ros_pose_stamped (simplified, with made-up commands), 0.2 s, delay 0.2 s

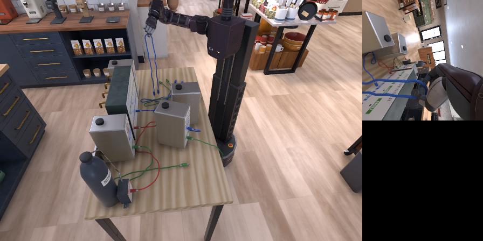R 463 -243 1346, 57 -12 -82, 46 87 19, 0, tips 14 31 90, 17 39 91, 6 37 53, -8 36 47, -18 35 43. Base. Camera 1084 770 1830, -46 -53 -71, -75 66 0
pose: {position: {x: 0.4627, y: -0.2430, z: 1.3459}, orientation: {x: 0.258, y: 0.917, z: 0.021, w: 0.303}}
gripper: {position: 0.0000}
thumb: {thumb_x: 0.0140, thumb_y: 0.0306, thumb_z: 0.0898}
index: {index_x: 0.0166, index_y: 0.0390, index_z: 0.0906}
middle: {middle_x: 0.0056, middle_y: 0.0374, middle_z: 0.0532}
ring: {ring_x: -0.0084, ring_y: 0.0357, ring_z: 0.0472}
little: {little_x: -0.0182, little_y: 0.0348, little_z: 0.0427}
base: {forward: 0.0000, left: 0.0000, turn_left: 0.000}

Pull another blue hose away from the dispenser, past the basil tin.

pose: {position: {x: 0.4625, y: -0.2429, z: 1.3461}, orientation: {x: 0.258, y: 0.917, z: 0.021, w: 0.303}}
gripper: {position: 0.0005}
thumb: {thumb_x: 0.0151, thumb_y: 0.0349, thumb_z: 0.0882}
index: {index_x: 0.0176, index_y: 0.0348, index_z: 0.0875}
middle: {middle_x: 0.0054, middle_y: 0.0374, middle_z: 0.0534}
ring: {ring_x: -0.0085, ring_y: 0.0360, ring_z: 0.0480}
little: {little_x: -0.0180, little_y: 0.0349, little_z: 0.0426}
base: {forward: 0.0000, left: -0.0001, turn_left: 0.000}
